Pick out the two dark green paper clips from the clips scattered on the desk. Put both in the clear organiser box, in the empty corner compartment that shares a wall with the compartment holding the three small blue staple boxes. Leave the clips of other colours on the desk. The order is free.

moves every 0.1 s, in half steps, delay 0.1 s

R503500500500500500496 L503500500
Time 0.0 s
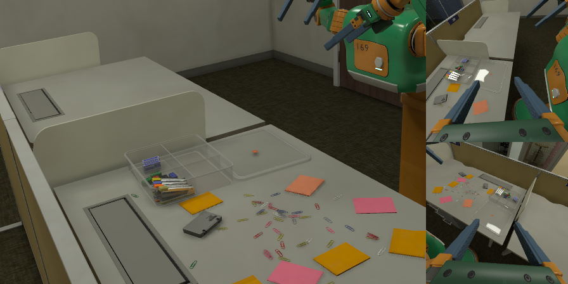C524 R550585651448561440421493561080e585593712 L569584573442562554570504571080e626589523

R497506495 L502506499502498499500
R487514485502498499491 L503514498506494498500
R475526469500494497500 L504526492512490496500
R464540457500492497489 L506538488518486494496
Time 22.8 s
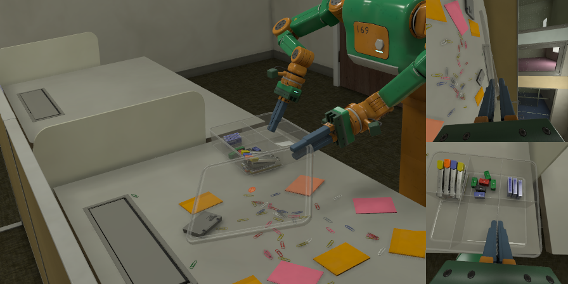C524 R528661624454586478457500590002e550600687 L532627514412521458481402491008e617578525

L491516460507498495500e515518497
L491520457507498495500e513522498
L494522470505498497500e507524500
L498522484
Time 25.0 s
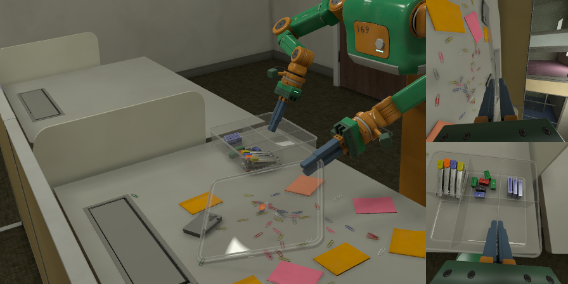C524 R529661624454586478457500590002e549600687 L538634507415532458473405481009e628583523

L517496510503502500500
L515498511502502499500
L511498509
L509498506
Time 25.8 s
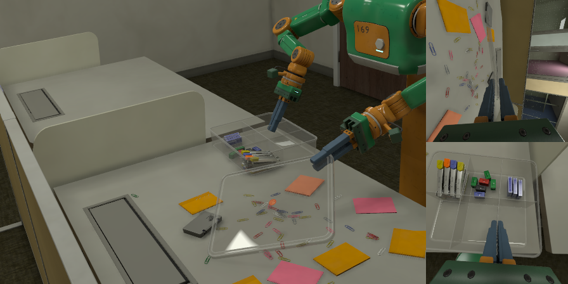C524 R529661624454586478457500590002e549600687 L543633510415534460472406480009e633582522

L501498502500500500500
hold
hold
hold
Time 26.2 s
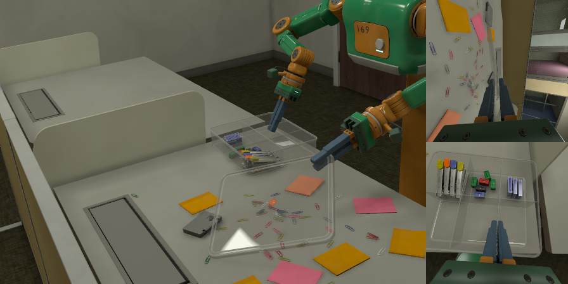C524 R529661624454586478457500590002e549600687 L543633510415534460472406479009e633582522

hold
L500498503
L498498504
hold
hold
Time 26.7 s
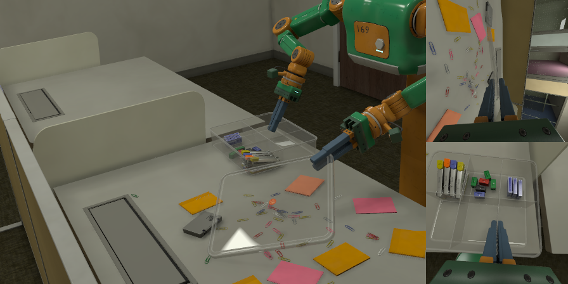C524 R529661624454586478457500590002e549600687 L543633510415534460472406479009e633582522

hold
L497490500
L493482497500500503500
L493484497496500505500
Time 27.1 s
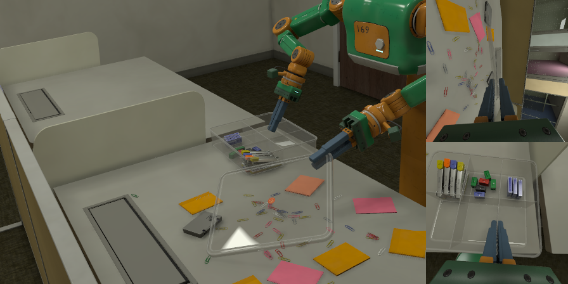C524 R529661624454586478457500590002e549600687 L543632510415534460473406479009e633582522

L496490498494500509500
L498488501
L497482500498500504500
L487482495496498501500
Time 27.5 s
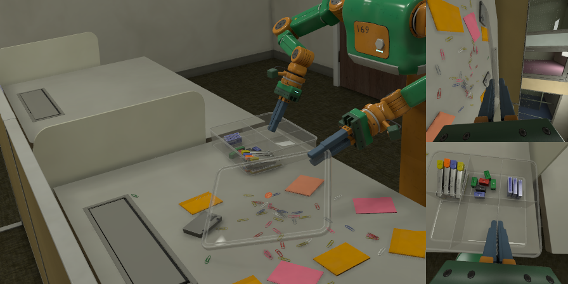C524 R529661624454586478457500590002e549600687 L542628509413529459477404482009e633581522

L476490490
L474498487497500500500
L478506486497500500500
L489514491499500498500
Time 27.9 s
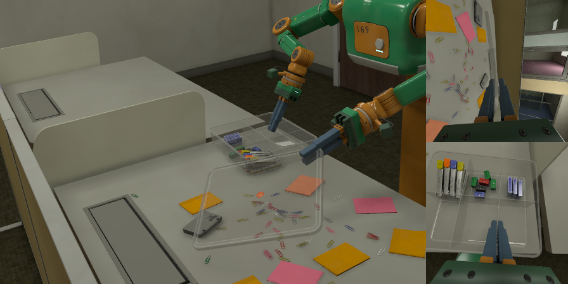C524 R529661624454586478457500590002e549600687 L537627506414529458476404483009e630581522

L499516498
L501510502500500497500
L501504502500500497500
L501500502
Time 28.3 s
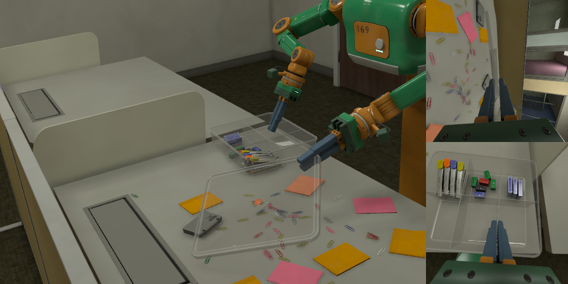C524 R529661624454586478457500590002e549600687 L536630506415531458474405483009e627582523

hold
L501498502500500500500
hold
hold
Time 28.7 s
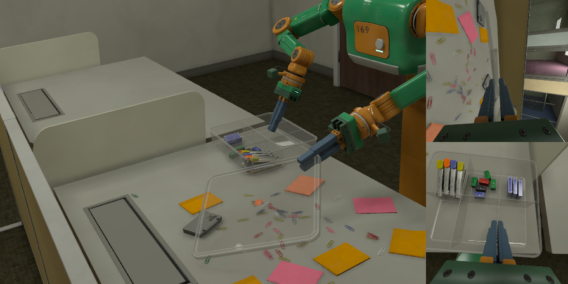C524 R529661624454586478457500590002e550600687 L536630506415532458473405483009e627581523

L508504504502500499500
L515508504502502496500
L510510500502502496500
L500508497502502496500
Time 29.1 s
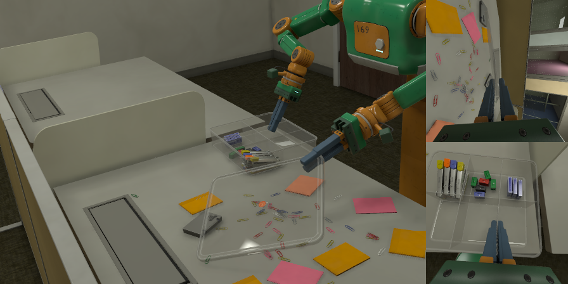C524 R529661624454586478457500590002e549600687 L538632506415534460471406482009e629581522

L499504498502502496500
L501500502504500495500
L507498503
L511500505503502498500
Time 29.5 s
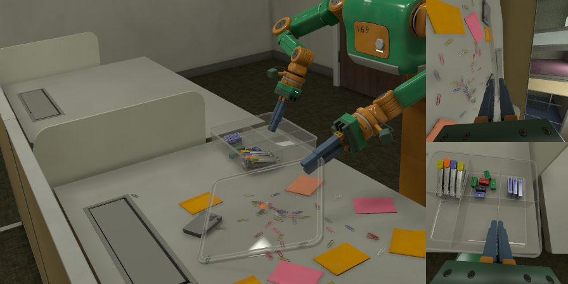C524 R529661624454586478457500590002e549600687 L538632505416538461468408479009e629580522

L516500506505502497500
L520502508504502495500
L520502508502502496500
L519502509503500498500
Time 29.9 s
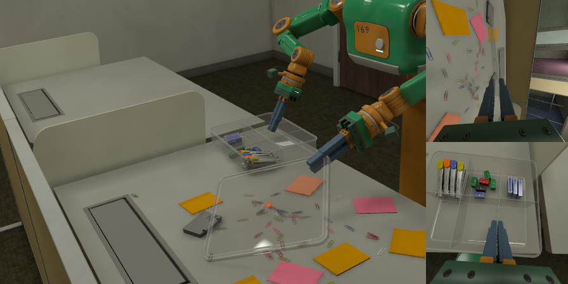C524 R529661624454586478457500590002e549600687 L542633506416541463465409478009e632579522

L517500510503500498500
L518500512505502497500
L518502512
L516504513504500499500
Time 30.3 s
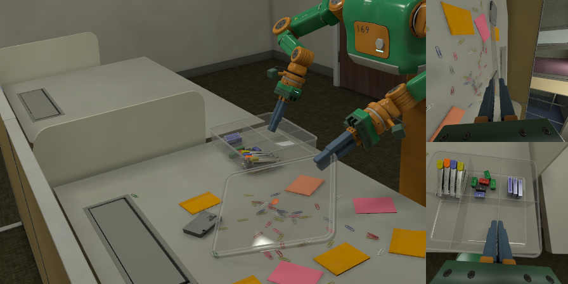C524 R529661624454586479457500590002e549600687 L546632509416542465464410476009e636577522

L515502511504500499500
L514502512506502498500
L515502514
L513502515506500498500
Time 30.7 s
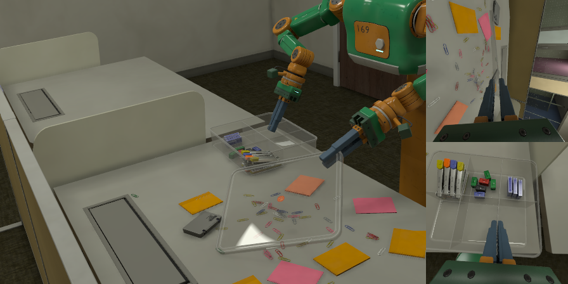C524 R529661624454586479457500590002e549600687 L549633511416542466465410474009e639578522

L510502510
L507502510503502498500
L505502507
hold
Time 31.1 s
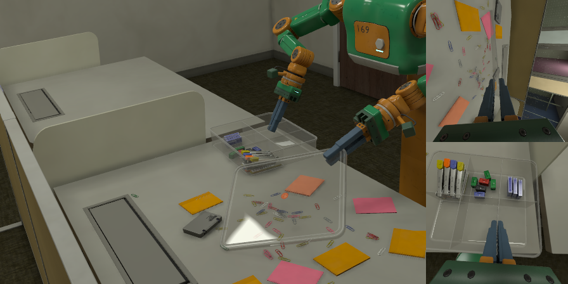C524 R529661624454586479457500590002e549600687 L551632513416543467466410472009e643578523

hold
L503504505
L507504510
L509502513503502498500
L512502514503504498500e519506506
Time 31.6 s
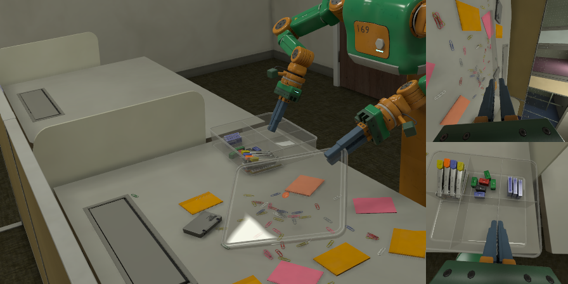C524 R529661624454586479457500590002e549600687 L552632513416543467466410472009e643578523

L514502517502506496500e528512505
L517502517
L519504516502504499500
L519504516502506499500
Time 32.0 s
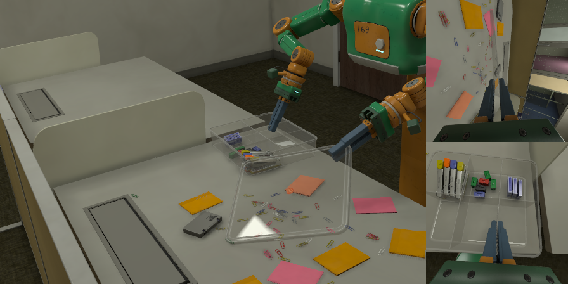C524 R529661624454586479457500590002e549600687 L555632516415543470464411472009e649580524

L520502515502506496500
L520502515502506496500
L521504512502506499500
L521504512502506499500
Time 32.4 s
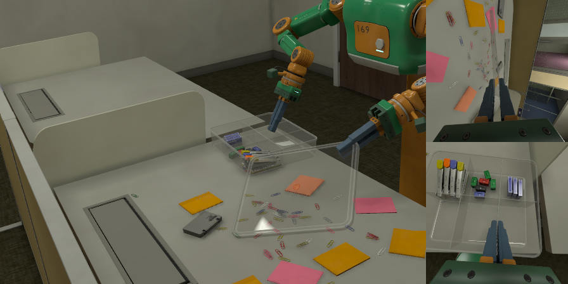C524 R529661624455586479457500590002e549600687 L560632519414543474463411473009e655582527

L523504511500504497500
L523504511499506498500e524498513
L524506510500506500500e524494513
L525506507502506499500
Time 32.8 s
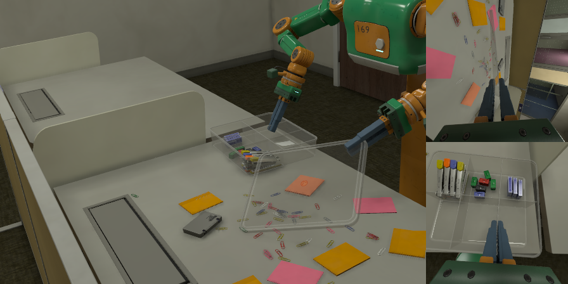C524 R529661624455586479457500590002e549600687 L566633522412543478463410476009e663582531

L522506507500506497500
L519506506499504498500
L516506506499504498500
L512506504
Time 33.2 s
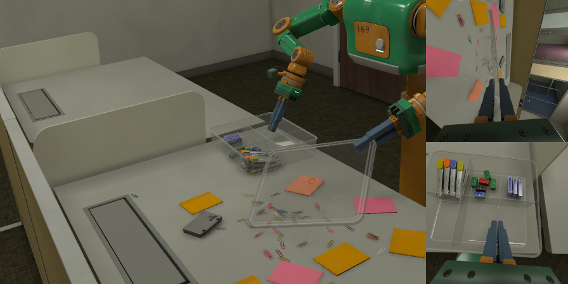C524 R529661624455586479457500590002e549600687 L571633523411542481462410477009e668583535

L507506503
hold
hold
hold
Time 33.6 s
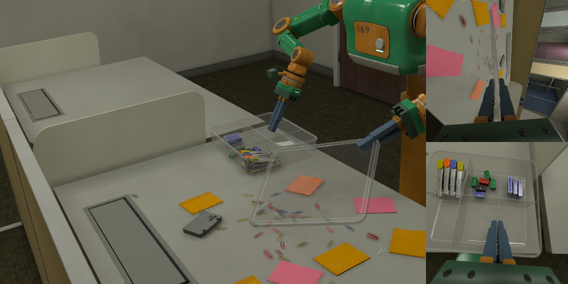C524 R529661624455586479457500590002e549600687 L572634523411542482462410478009e669583536

hold
R505504507 L502498499500500503500e497498500
R510504510500500497500 L502490499497500507500
R515504514501500494500 L504480502494502509500
R520504518503500493500 L501470504493504510500
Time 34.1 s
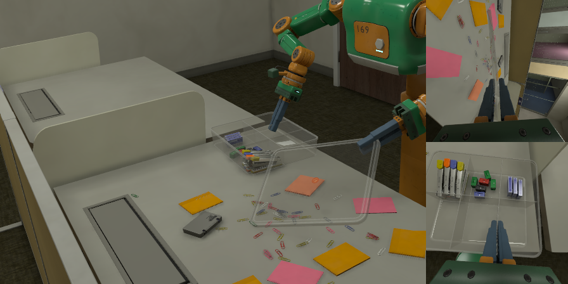C524 R530661625455587479457500590002e550599688 L572632523410539481465409479009e670583536

R520506518503500493500 L492466506491508509500
R517506517503500493500 L477464506490512507500e491496491
R516506516503500493500 L451468510490516507500e466488466
R518506514503500493500 L428476517492518506500
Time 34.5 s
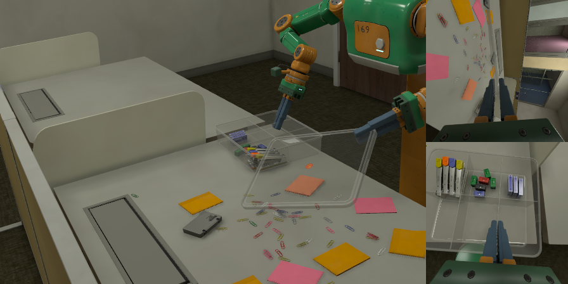C524 R533661628458588480457500590002e551598690 L568625524406532486469406488009e671583537

R515506514503500493500 L419484521496516505500
R514506512503498493500 L417488522498514504500
R510506510 L420490522498512501500
L421494527498510501500
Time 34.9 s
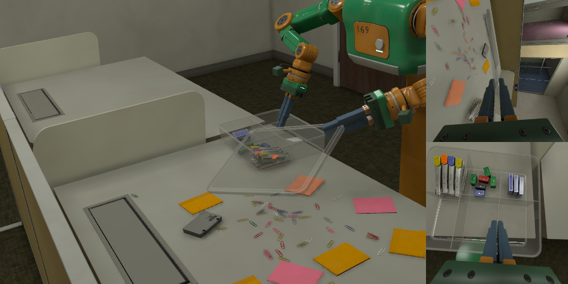C524 R536661630460590480456500590002e552597691 L550622528405530497471405494009e655581527

L420498530498508501500
L422502531500506500500
L424502535500506500500
L425504539499504498500
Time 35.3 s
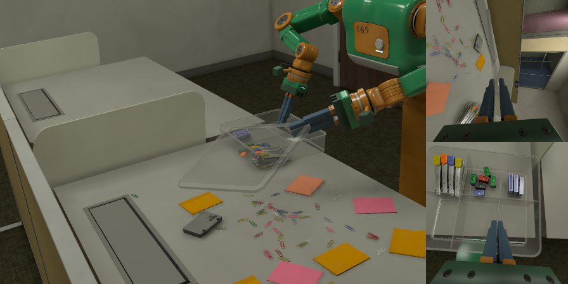C524 R536661630460590481456500590002e552597692 L532622534405530503470405496009e635580522

L426506541499502498500
L429508538499502498500
L433508538
L439508536502500499500
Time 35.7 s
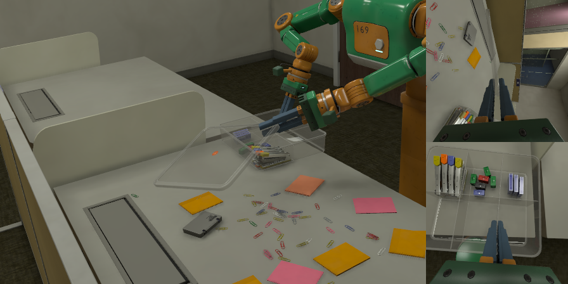C524 R536661631460590481456500590002e552597692 L515623542405531506469405497009e616578525

L448506530
L453504526499502498500
L462504522
L470502519500500500500
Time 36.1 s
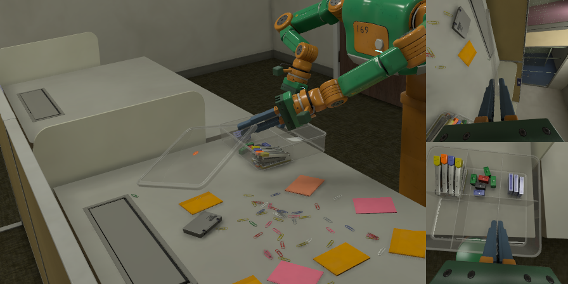C524 R536661631460590480456500590002e552597692 L503625549406532507467406496009e603579531

L476502515
L482500513
L491500509
hold
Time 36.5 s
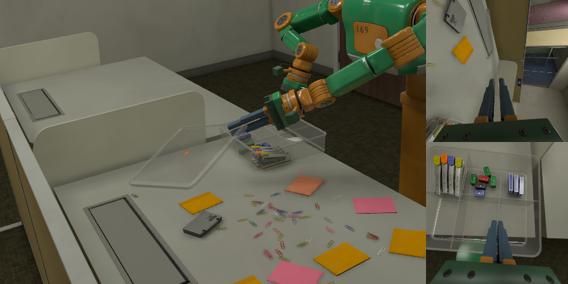C524 R536661631460590480456500590002e552597692 L498625552406533507467406496009e597580536

hold
hold
L501498502
L496504501
L488516501500500500500
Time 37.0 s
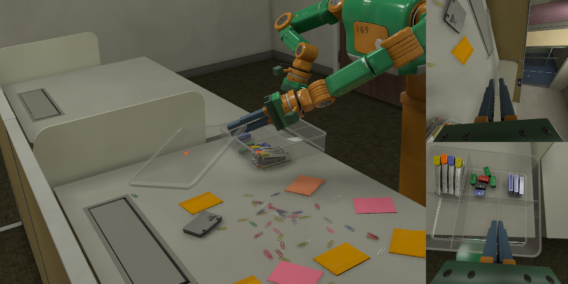C524 R536661631460590480456500590002e552597692 L497626552406533507467406496009e597580536

L488526501502498499500
L494528502500498497500
R502506503 L500524503
L501520502500500500500
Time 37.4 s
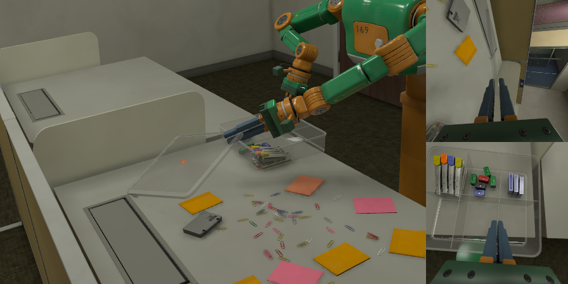C524 R536661631460590480456500590002e552597692 L495631552406534506465406495009e595585538

L501516502500500497500
L504508502501500494500
L506502501500500493500
L510500500500502493500
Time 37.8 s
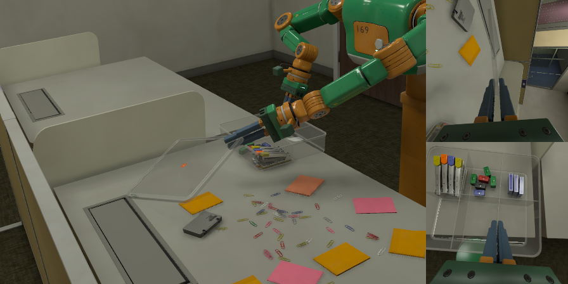C524 R536661631460590480456500590002e552597692 L495634552407537507463407495009e594586539

L516498498501502494500
L520498498501502494500
L522498499500502493500
L523498498500504493500
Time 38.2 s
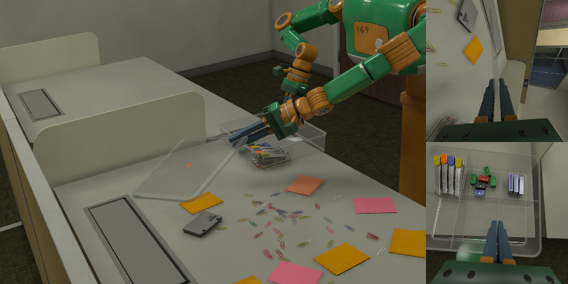C524 R536661631460590480456500590002e552597692 L499634551409540508460409495009e596584538

L525498497501504494500
L525498497501504494500
L523498498500504493500
L523500498
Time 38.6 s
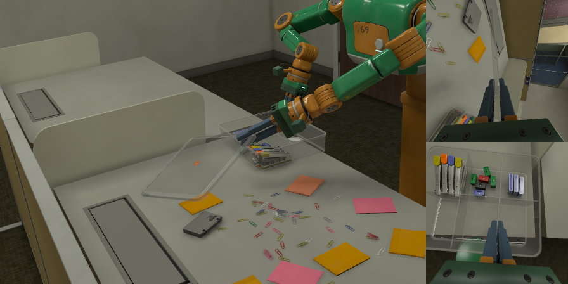C524 R536661631461590480456500590002e552597692 L504633550410542511457410496009e600580533

L523500498503502493500
L523498498503504493500
L523498498
L523498498500504493500
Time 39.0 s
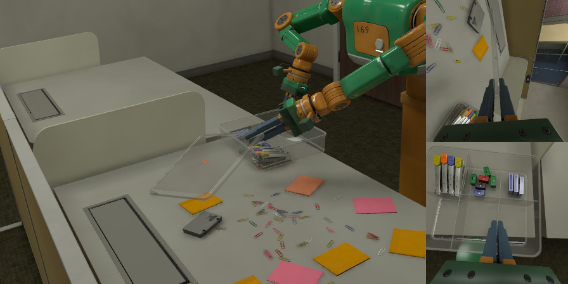C524 R536661631461590481456500590002e552597692 L509632550411543513456410496009e603579531

L522498499
L520500498501502494500
L518500497503502493500
L514500500
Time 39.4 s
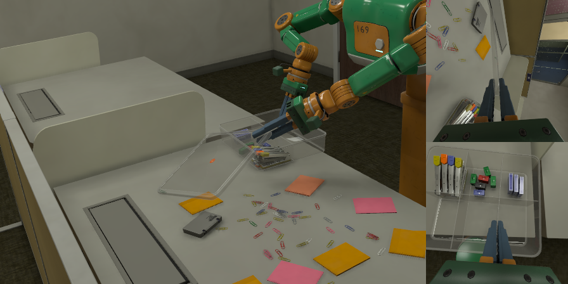C524 R536661631461590481456500590002e552597692 L513631549412544515455411496009e607577529

L510500500499502496500
hold
hold
hold
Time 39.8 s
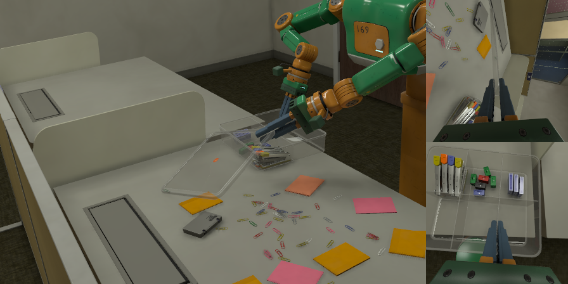C524 R536661631461590481456500590002e552597692 L515631548412545517454411496009e609576528

L507502503
L511500502501502494500
L514498500
L518498502500504493500
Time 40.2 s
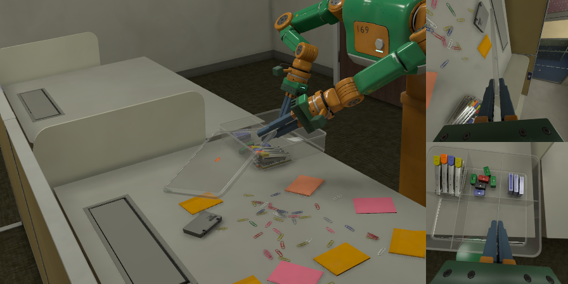C524 R536661631461590481456500590002e552597692 L517630548413545518453412496009e611575527

L522496499500504493500
L523494498501504492500
L524492495500506490500
L525492494499506491500
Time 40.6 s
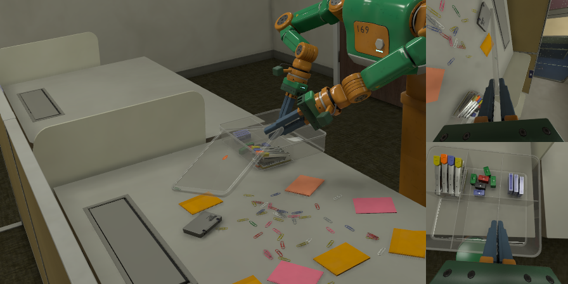C524 R536661631461590481456500590002e552597692 L521629548415548520451413497009e614573526

L525492494499506491500
L524490493499506491500
L523488491499506491500
L522488489497508490500e519492496
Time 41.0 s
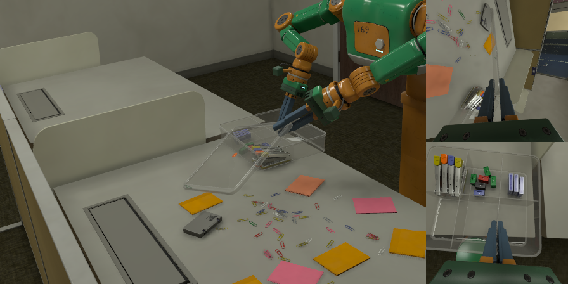C524 R536661631461590481456500590002e552597692 L527626546418552524447415500009e619570525

L519488489497508490500
L520488486497506490500
L518484487497508490504e518500497
L517482486495510489500e510506497
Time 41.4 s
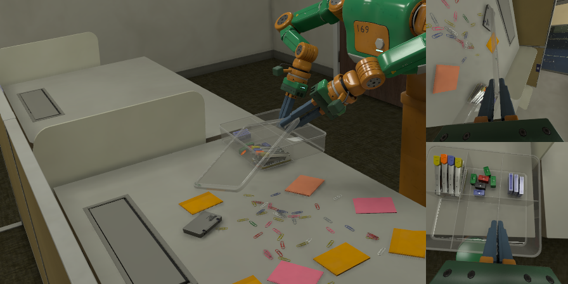C524 R536661631461590481456500590002e552597692 L531623543422557528442419504009e624569524

L513480484492510489500e504502499
L510478483491510487500
L510480483492510489500
L510484480491512491500
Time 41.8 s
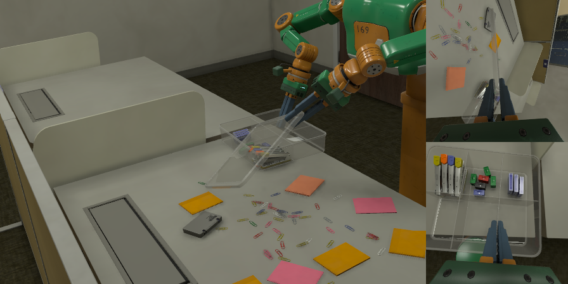C524 R536661631461590481456500590002e552597692 L534617538430564531436424514009e626569523

L515488477493512493500
L519494474495512496500
L521498471494510499500
L520500469494510499500
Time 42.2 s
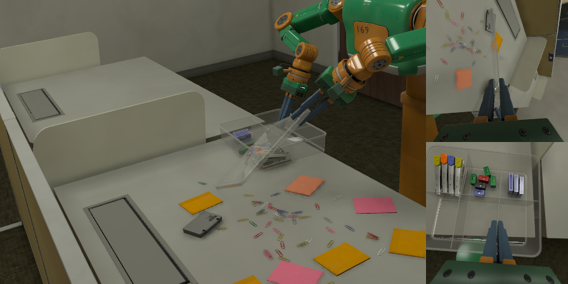C524 R536661631461590481456500590002e552597692 L537616533434567535436426522009e626570523

L518500467496508501500
L517500468497508500500
L515500472496506498500
L511500477496504498500
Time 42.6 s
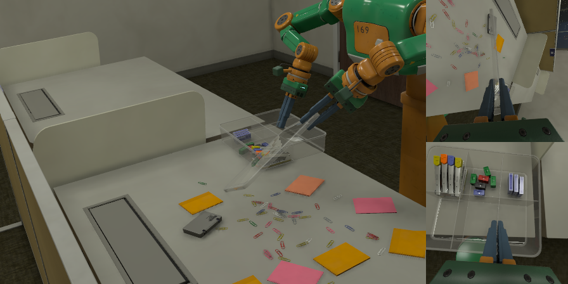C524 R536661631461590481456500590002e552597692 L542616525436567538439426528009e627573523

L507500483497502500500
L505500487497502500500
hold
hold
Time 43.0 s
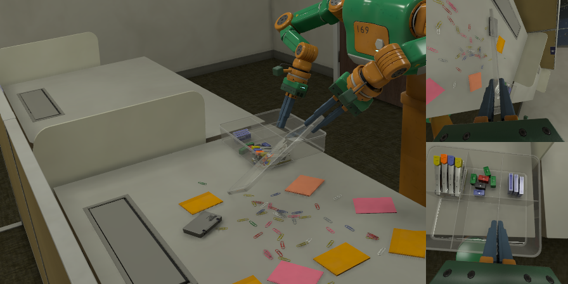C524 R536661631461590481456500590002e552597692 L543616521437567539440426530009e625573523

L501500502
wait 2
L500494503501500504500
L501488504504500509500e510514497
L500488510506498513500e520518498
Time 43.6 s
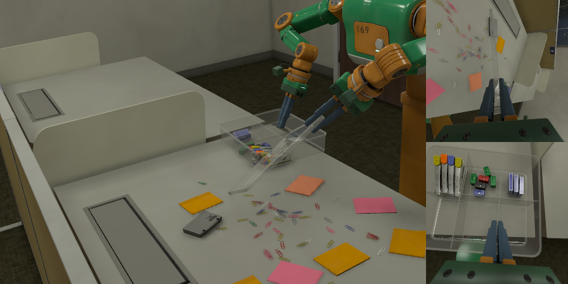C524 R536661631461590481456500590002e552597692 L543615521436566539440425529009e626573523

L500496514508496511500e523516498
L496500522511494512500e519518496
Re499500498 L490504531510494515500e519524499
L479512539510494515500e510526500
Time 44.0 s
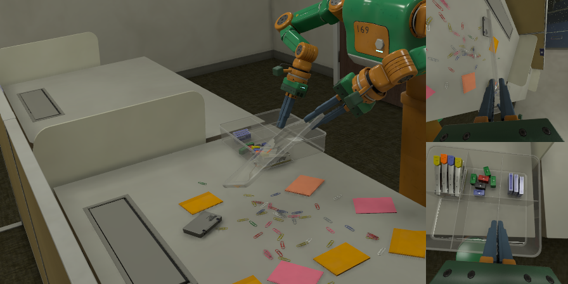C524 R536661631461590481456500590002e552597692 L542614524429558541447419523009e631577522

L471520543511496512500e497532502
L469522539509496509500e487532502
L471522535506496508500e485530503
L475520530503498505500e483526504
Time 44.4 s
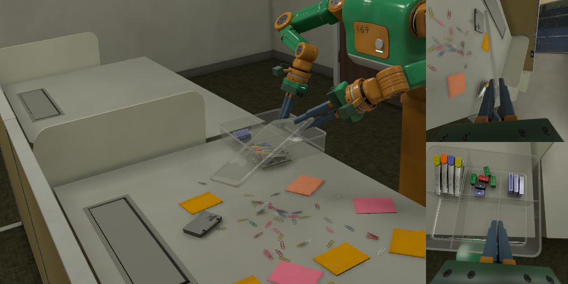C524 R536661631461590481456500590002e552597692 L536619533422547542454412514009e631585523

L480518524502498503500
L484514519
L489512515501498502500
L491520511
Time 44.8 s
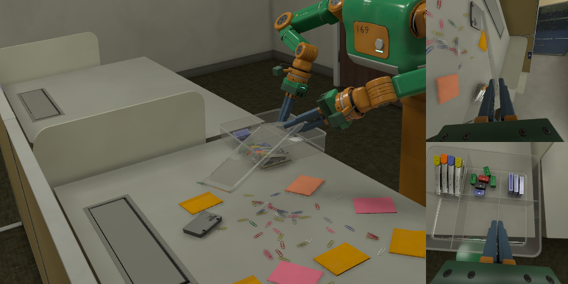C524 R536661631461590481456500590002e552597692 L531623537421544541456411511009e628588523

L491528509500500497500e487522506
L493522505499498496500e489518505
L497510502497498495500e492506503
L500504503
